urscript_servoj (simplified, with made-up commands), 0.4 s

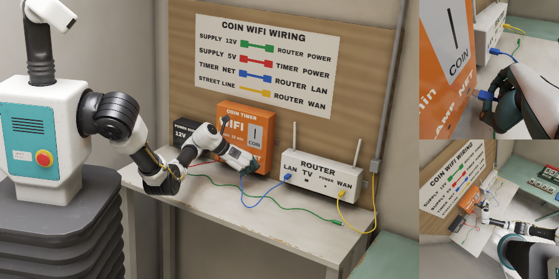R joints 29 11 62 -39 -78 123, 561 -466 67, 49 -25 -84, -39 -92 4, 4, tips 18 32 107, 18 59 109, 7 44 65, -10 42 57, -22 41 53. Torso joints 429. Base. Camera -1174 -651 969, 90 17 -41, 20 -98 2
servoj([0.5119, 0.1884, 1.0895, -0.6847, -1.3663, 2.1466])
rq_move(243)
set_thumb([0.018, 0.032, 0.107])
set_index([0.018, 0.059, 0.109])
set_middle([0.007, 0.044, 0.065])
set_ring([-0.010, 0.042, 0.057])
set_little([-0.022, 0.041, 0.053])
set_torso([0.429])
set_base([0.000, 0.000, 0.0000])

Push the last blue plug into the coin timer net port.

servoj([0.5402, 0.1919, 1.0430, -0.6849, -1.3448, 2.1500])
rq_move(255)
set_thumb([0.018, 0.034, 0.105])
set_index([0.019, 0.052, 0.105])
set_base([0.000, 0.000, 0.0003])
